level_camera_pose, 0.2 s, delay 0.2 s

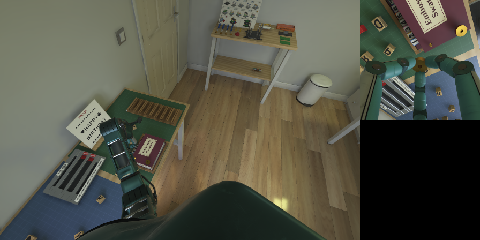R -253 709 407, 0 100 0, 17 0 -99, 18, tips 0 -17 152, 15 9 152, -15 9 152. Base. Head -52 52. Camera 870, 0 79 62, 100 0 0
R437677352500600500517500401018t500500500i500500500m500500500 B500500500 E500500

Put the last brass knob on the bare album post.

R440690344500600500517500401003t500513494i486491493m515489491
